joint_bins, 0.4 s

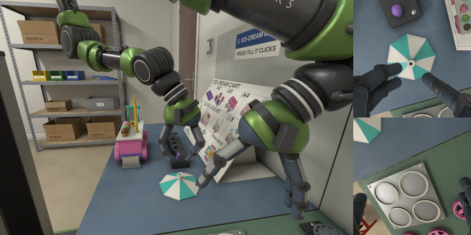R joints 15 47 18 3 -115 5, 553 -343 118, -17 5 -98, 93 -33 -18, 126, tips 0 -75 146, 12 74 147, -12 74 147. L joints -47 17 67 -18 -48 -151, 477 -166 95, 0 0 -100, 90 -44 0, 28, tips 0 23 145, 12 -22 147, -12 -22 147. Torso joints 794. Base. Camera 399 -541 313, 17 94 -29, 99 -17 1

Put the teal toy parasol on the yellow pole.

128 128 127 128 128 128 255 128 128 128 128 128 128 128 128 128 128 130 120 126 134 131 57 128 128 128 128 128 128 128 128 128 128 128 128 128
